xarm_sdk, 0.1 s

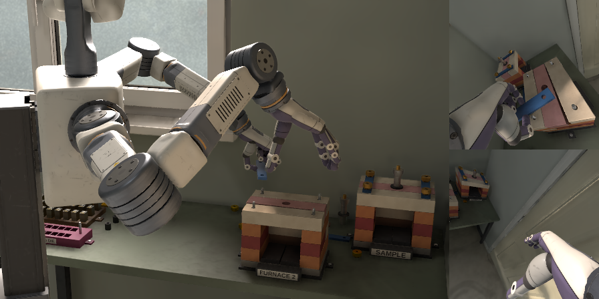R 420 -381 491, 0 0 -100, 100 0 0, 96, tips 15 -12 123, 21 106 124, 4 106 125, -13 107 122, -28 104 102. L 558 237 253, 1 1 -100, -96 27 -1, 12, tips 17 -28 107, 18 -64 108, 6 -45 62, -10 -42 56, -22 -41 51. Base. Camera -41 -1502 896, 26 92 -30, 96 -27 0
right.set_servo_cartesian([420.3, -381.0, 491.2, -179.9, -0.1, 89.9])
right.set_gripper_position(850)
right.move_thumb(15.0, -12.0, 123.1)
right.move_index(21.1, 105.7, 124.2)
right.move_middle(4.0, 106.3, 125.3)
right.move_ring(-12.5, 106.7, 121.6)
right.move_little(-28.1, 104.4, 102.2)
left.set_servo_cartesian([558.0, 237.3, 252.8, -179.6, 0.5, -105.9])
left.set_gripper_position(107)
left.move_thumb(17.4, -27.9, 106.8)
left.move_index(18.5, -64.3, 108.1)
left.move_middle(6.4, -45.5, 62.4)
left.move_ring(-10.4, -42.1, 55.9)
left.move_little(-22.0, -41.5, 50.8)
base.move(0.0, 0.0, 0.0)

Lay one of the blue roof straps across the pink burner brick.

right.set_servo_cartesian([420.0, -380.9, 491.0, -179.9, 0.0, 89.9])
right.move_thumb(14.9, -12.0, 123.1)
left.set_servo_cartesian([545.1, 213.2, 230.3, -179.9, 0.3, -115.9])
left.set_gripper_position(0)
left.move_thumb(17.4, -35.5, 102.7)
left.move_index(19.8, -54.9, 103.5)
left.move_middle(6.4, -45.1, 62.8)
left.move_ring(-10.6, -42.3, 55.8)
left.move_little(-21.3, -40.6, 51.4)
